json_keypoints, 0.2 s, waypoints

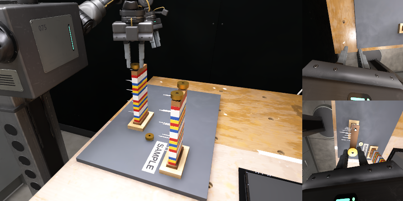R 440 -71 253, 0 0 -100, 98 18 0, 28. L 425 348 219, 27 -13 -95, -44 -90 0, 29. Base. Camera 612 -628 436, -19 86 -48, 98 21 -1
{"right": {"points": [439.7, -71.3, 372.7, 416.3, -75.8, 252.7, 463.0, -67.1, 252.7]}, "left": {"points": [392.6, 363.4, 333.5, 414.1, 326.1, 218.8, 435.5, 370.0, 218.9]}, "base": [0.0, 0.0, 0.000]}

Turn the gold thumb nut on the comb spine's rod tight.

{"right": {"points": [439.2, -72.1, 373.1, 427.0, -58.0, 253.1, 451.3, -86.2, 253.1]}, "left": {"points": [392.9, 362.3, 333.9, 414.4, 325.0, 219.2, 435.8, 368.9, 219.3]}, "base": [0.4, 0.0, 0.001]}
